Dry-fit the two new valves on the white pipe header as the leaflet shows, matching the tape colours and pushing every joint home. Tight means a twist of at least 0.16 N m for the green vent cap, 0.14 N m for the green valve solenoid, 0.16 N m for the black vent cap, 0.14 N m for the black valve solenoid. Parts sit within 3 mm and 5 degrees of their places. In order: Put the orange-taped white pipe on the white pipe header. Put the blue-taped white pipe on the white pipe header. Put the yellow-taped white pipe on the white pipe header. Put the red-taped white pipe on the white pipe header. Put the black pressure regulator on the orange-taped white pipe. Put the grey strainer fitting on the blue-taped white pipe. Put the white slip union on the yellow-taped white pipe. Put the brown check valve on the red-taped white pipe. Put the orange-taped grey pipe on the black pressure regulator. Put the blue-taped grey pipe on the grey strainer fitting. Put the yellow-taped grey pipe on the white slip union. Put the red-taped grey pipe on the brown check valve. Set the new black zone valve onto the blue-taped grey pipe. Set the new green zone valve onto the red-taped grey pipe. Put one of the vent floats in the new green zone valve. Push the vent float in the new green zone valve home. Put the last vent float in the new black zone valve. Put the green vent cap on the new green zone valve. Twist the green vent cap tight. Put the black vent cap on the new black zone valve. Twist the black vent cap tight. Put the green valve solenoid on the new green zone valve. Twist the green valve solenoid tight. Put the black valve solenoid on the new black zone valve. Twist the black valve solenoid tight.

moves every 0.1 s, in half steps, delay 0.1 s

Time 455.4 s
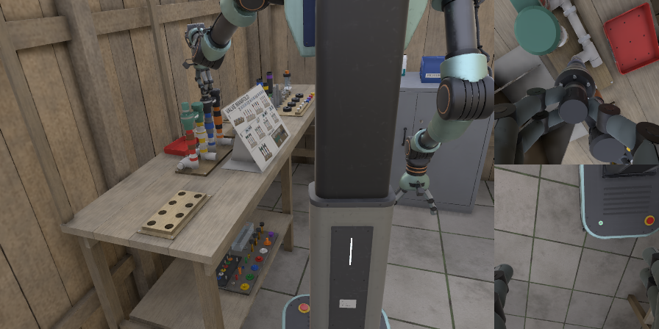C526 R619676503500600500401500510126t500425646i512574647m488574647e613563446 L441591633500600500449500586017t500517644i512482646m488484646e460542557

L500502497500504500500
hold
hold
Lt500476488i500522491m500520491
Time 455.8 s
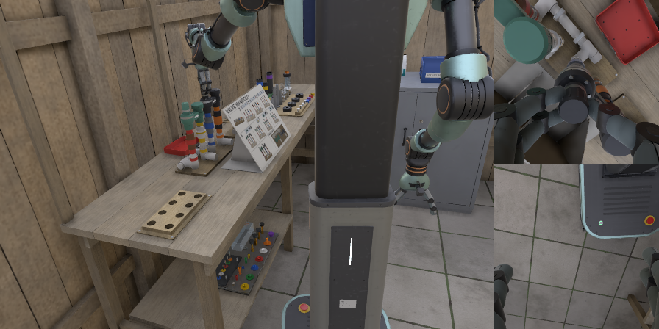C526 R619676503500600500401500510126t500425646i512574647m488574647e613563446 L441591633500600500460500592018t500517644i512482646m488484646e460542557

L499500496t500492497i500508498m500507498
L499498496t500501500i500499500m500499500
L500498497500496500500t500502500i500498500m500498500
L499498496500476500500t500502500i500497500m500497500
L499496496500450500500t500502500i500497500m500497500
L498496494501418502500
L501496494501394502500i500499500
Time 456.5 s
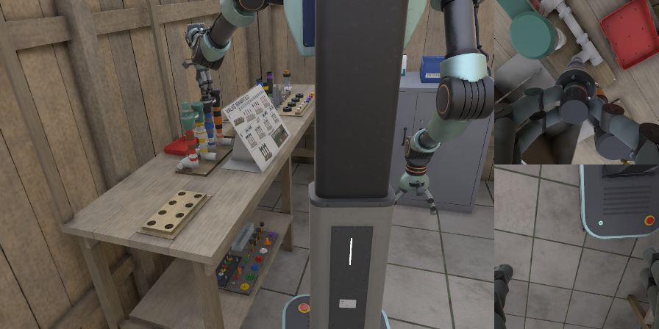C526 R619676504500600500401500510126t500425646i512574647m488574647e613563446 L441591633500600499445501583024t500521644i512479646m488481646e460542556

L501496494500384500500
L502496496500380500500
L502496496500382500500t500501500m500499500
L504496495500382500500m500499500
